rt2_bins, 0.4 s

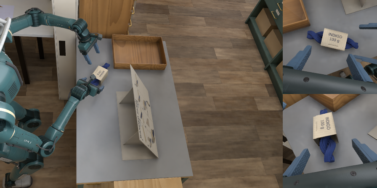R 517 94 64, 49 63 -60, 79 -61 1, 100. L 531 218 149, 35 -26 -90, -61 -79 -1, 84. Base. Camera 291 -816 1448, 29 48 -83, 95 -24 19

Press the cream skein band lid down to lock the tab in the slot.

0 126 104 157 102 147 125 23 128 129 129 128 128 128 23 128 128 128
